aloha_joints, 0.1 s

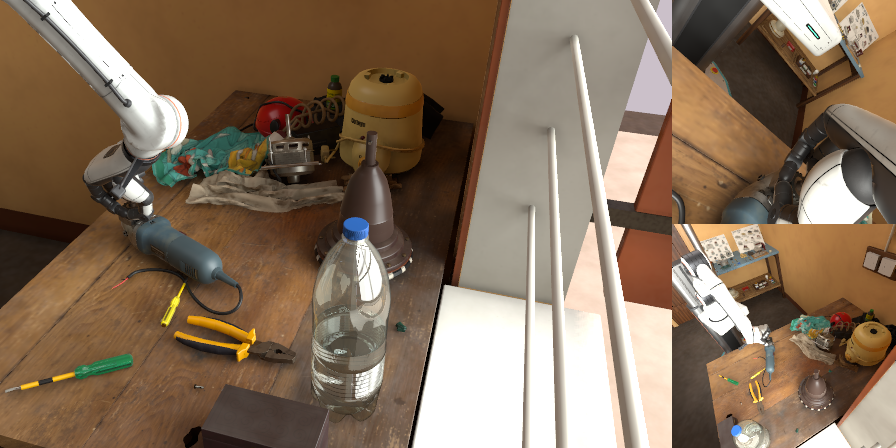R joints 7 36 108 6 83 157, 485 56 827, 15 25 -96, -85 53 1, 0, tips 25 56 155, 26 77 157, 9 63 90, -14 58 81, -31 58 74. Torso joints 534. Base. Camera 711 -999 1511, 14 81 -56, 99 -15 3
[0.118, 0.623, 1.880, 0.100, 1.448, 2.737, 0.00, 0.025, 0.056, 0.155, 0.026, 0.077, 0.157, 0.009, 0.063, 0.090, -0.014, 0.058, 0.081, -0.031, 0.058, 0.074, 0.534, 0.000, 0.000, 0.000]

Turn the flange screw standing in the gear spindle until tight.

[0.115, 0.625, 1.876, 0.093, 1.453, 2.733, 0.00, 0.025, 0.058, 0.154, 0.026, 0.076, 0.156, 0.009, 0.063, 0.091, -0.014, 0.058, 0.082, -0.031, 0.058, 0.075, 0.534, 0.000, 0.000, 0.000]
